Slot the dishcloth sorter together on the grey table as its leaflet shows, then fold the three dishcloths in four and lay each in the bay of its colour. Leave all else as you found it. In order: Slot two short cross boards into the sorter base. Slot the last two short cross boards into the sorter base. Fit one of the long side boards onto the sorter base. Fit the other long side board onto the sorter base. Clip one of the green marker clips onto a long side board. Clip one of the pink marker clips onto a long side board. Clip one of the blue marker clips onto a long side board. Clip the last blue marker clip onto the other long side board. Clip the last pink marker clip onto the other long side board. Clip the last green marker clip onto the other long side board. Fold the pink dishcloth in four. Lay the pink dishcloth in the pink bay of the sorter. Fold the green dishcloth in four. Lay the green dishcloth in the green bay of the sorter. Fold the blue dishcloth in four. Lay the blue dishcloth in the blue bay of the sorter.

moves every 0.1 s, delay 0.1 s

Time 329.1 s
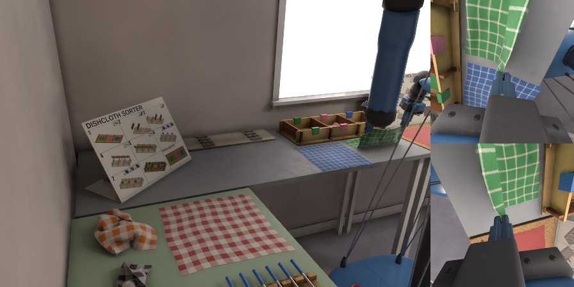C522 R724630626493598517467482593002e748579539 L674629608494598517534518408002e641582527

R502506494 L502506494
R501503497 L501503496
R501501499
L500500500
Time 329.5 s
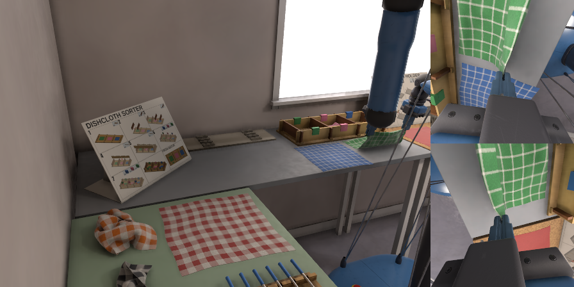C522 R725631624494598517467482593002e749579537 L674631606494598517533518408002e641582526

R500500500 L500500500
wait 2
R500500499499500500500 L501500499
R501501497 L501501497499500500500
R502502494499500500500 L502503494
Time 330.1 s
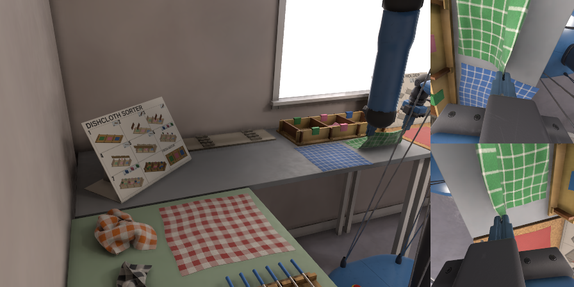C522 R725632624494599516467483593002e748579537 L675631606494598517533518407002e641582526

R503503490 L504504491498501499500
R504504488499500499500 L505504488
R505505487498500499500 L505504487498500499500
R505505487 L505505487498500499500
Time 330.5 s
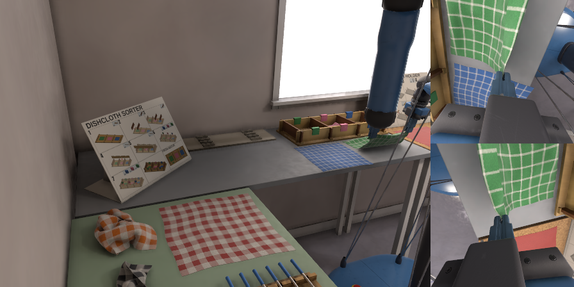C522 R727634618495599513467486593002e749578533 L677634600495599514533515407002e639582524

R505504487498500499500 L505505487498500499500
R505504486498500499500 L505504486498500499500
R505504487498500499500 L504504487498500499500
R504504489498500500500 L504503489498500499500
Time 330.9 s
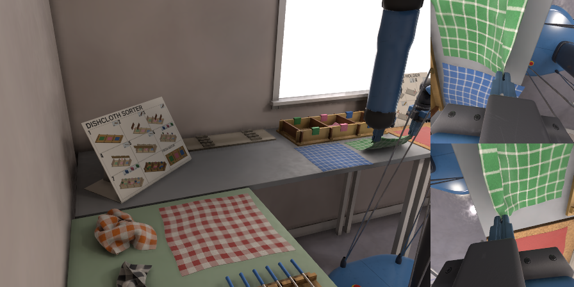C522 R729636612496599511467489594002e750576529 L679636595496599511533512406002e638582521

R503503491 L503502491
R502501494499500500500 L502502494499500500500
R501500497 L502501496
hold
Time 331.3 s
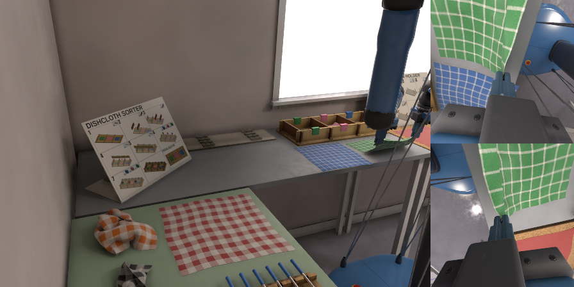C522 R730636610496599510467490594002e750575527 L679636592496599510533510406002e637582520

R500501499 L500500500
hold
hold
hold
R501500499 L500501499
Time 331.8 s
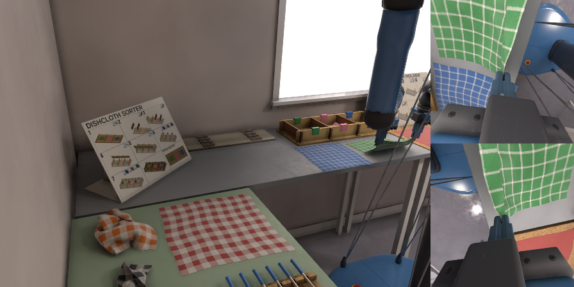C522 R730636610496599510467490594002e750575527 L679636592496599510533510406002e637582520

R501502498 L501502498
R502505497500500499500 L501505496
R502507495 L502508494
R503509493 L502510492
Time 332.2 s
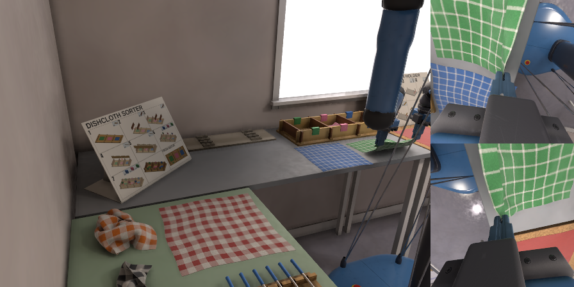C522 R731639608497600509467490594002e751574526 L680639590496599510533510406002e636582520

R503511492 L502510492
R503512492501500500500 L503511493
R502512494502500500500 L503512494501500500500
R502512495 L502512494
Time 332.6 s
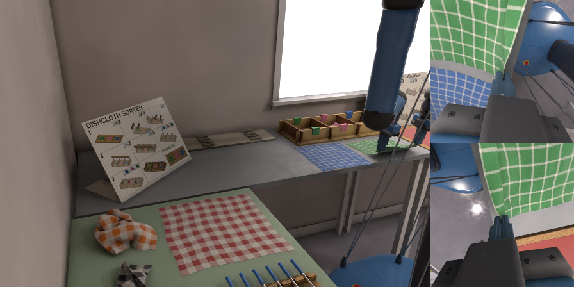C522 R732644606497599511467489594002e751573522 L681644588496599510533511406002e635582518

R502512495501500501500 L502512495501500500500
R502510496502500501500 L501511496502500500500
R501508496 L501508497
R501505497 L500505497
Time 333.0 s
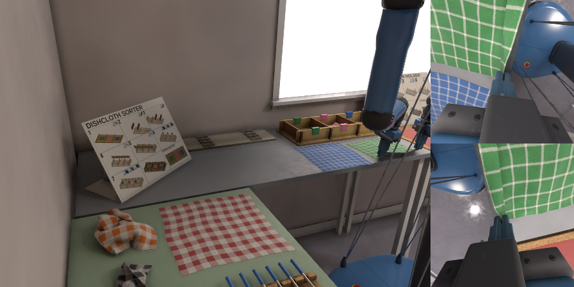C522 R732649603496599513467487593002e751572520 L682649586496599513533513406002e633582517

R500503499 L500503499
hold
L501500500
L501500500500500501500
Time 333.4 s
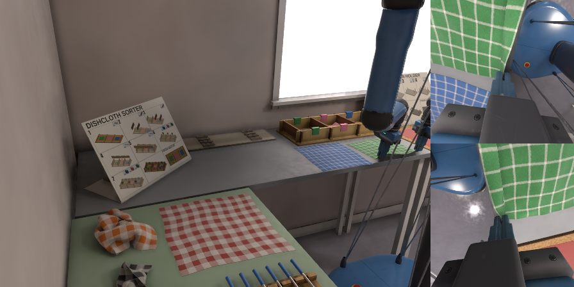C522 R732649603496599513467487593002e751572520 L682649585496599513533513406002e633582517

L500500500
hold
R500500500500500500510 L500499500500500500510
R500499500500500500506 L500499500500500500506
R500498500500500500524 L500499500500500500523
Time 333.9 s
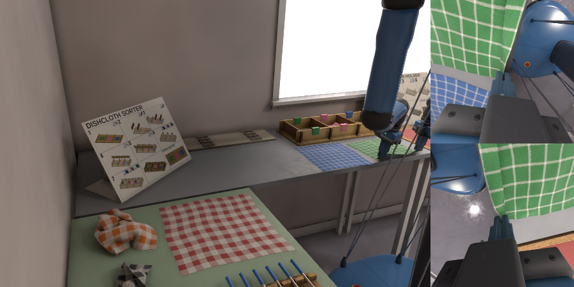C522 R732649603496599513467486593002e751572520 L682649585495599513533513406002e633582517

R501498500 L500498500
R501497500500500500530 L500497500500500500524
L500497500
hold
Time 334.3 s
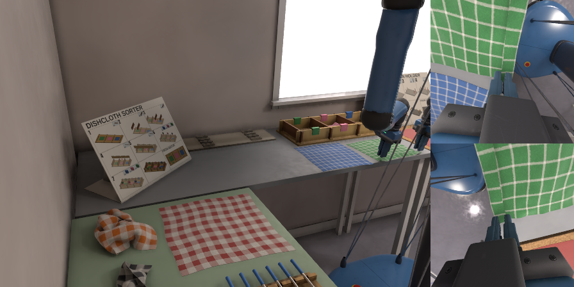C522 R733648603496599513467486593025e751572520 L682648585495599513533514406018e633582517

R499499500
hold
hold
hold
R500497500 L500496500
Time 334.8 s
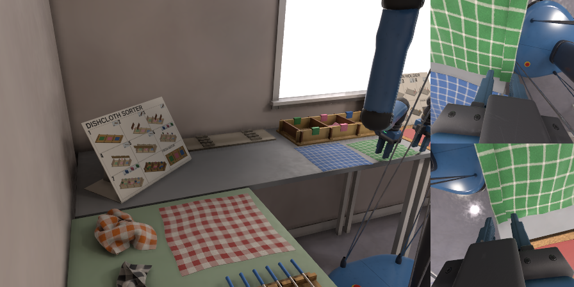C522 R732648603496599513467487593032e751572520 L682648585495599513533513406032e633582517

R500492500 L500492500
R500486500 L500486500
R499482501 L500482502500500500503
R494483505499500500500 L501482508499499499500
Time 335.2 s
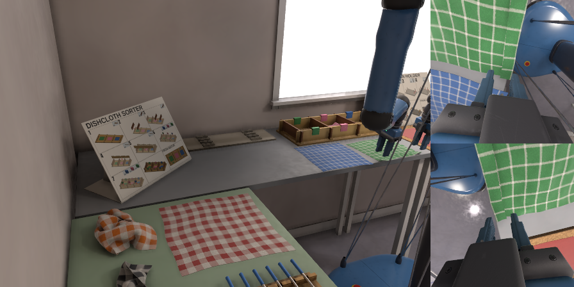C522 R732642604496599513467486593032e752571519 L682642586495599513533514406032e633582517

R490486510498500499504 L502486515498499499505
R485493516496500499500 L502493522496500499500
R481499520495500499507 L503499527495500498503
R479502521495500498500 L503502530495500498500
